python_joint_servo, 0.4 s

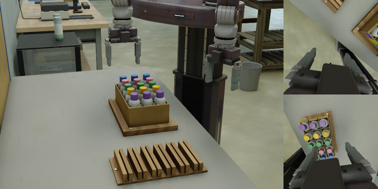R joints -29 25 40 94 1 19 -25, 376 -15 233, 2 2 -100, 80 -60 0, 94. L joints 33 17 54 110 -16 -1 -26, 264 320 196, 1 0 -100, -15 -99 0, 94. Torso joints 946. Base. Camera 1350 852 625, -72 -58 -37, -63 78 0
right.servo_j([-0.498, 0.436, 0.704, 1.640, 0.017, 0.338, -0.444])
right.gripper.move(0.094)
left.servo_j([0.574, 0.296, 0.936, 1.918, -0.277, -0.014, -0.449])
left.gripper.move(0.094)
torso.move(0.946)
base.move(0.000, 0.000, 0.000)

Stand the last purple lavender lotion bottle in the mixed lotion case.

right.servo_j([-0.211, 0.358, 0.745, 1.743, 0.010, 0.280, -0.725])
left.servo_j([0.575, 0.292, 0.940, 1.916, -0.276, -0.013, -0.450])
